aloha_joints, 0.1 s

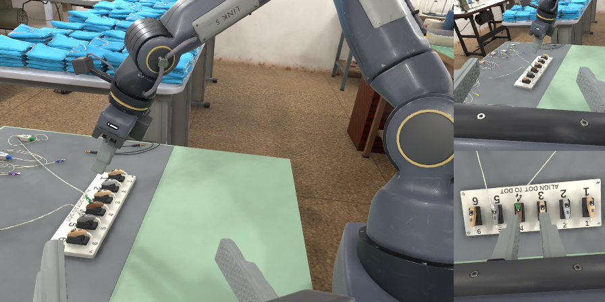R joints 42 33 36 102 117 -37 35, 533 -343 110, 38 -4 -92, -10 -99 0, 22. L joints 0 23 -9 134 95 67 5, 396 36 260, 36 -93 -7, -91 -34 -23, 110. Torso joints 425. Camera 369 224 448, -8 -88 -47, -99 3 10
[0.000, 0.400, -0.157, 2.331, 1.661, 1.163, 0.085, 1.00, 0.734, 0.579, 0.629, 1.776, 2.037, -0.643, 0.605, 0.20, 0.425]

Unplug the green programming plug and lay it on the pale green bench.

[0.000, 0.401, -0.157, 2.331, 1.660, 1.164, 0.085, 1.00, 0.670, 0.640, 0.586, 1.747, 1.974, -0.633, 0.680, 0.20, 0.425]
